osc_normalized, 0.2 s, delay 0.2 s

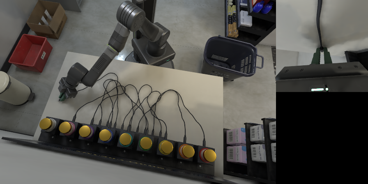R 212 -737 17, 5 -70 -71, 100 6 0, 10. Base. Camera 662 -495 882, -30 17 -94, 47 88 1

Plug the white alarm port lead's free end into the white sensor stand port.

[0.014, 0.003, 0.136, 0.009, -0.004, 0.138, 1.00, 0.000, 0.000, 0.000]
